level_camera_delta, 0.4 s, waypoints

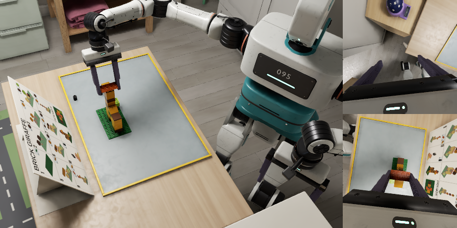R -175 1009 941, 13 95 -29, -90 0 -43, 64. L 371 908 483, 0 100 0, -81 0 58, 128. Base. Camera 1193, 5 77 63, 100 -6 0

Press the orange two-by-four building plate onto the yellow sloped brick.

R499517500502500499488 L498500500500500500500 B500500500
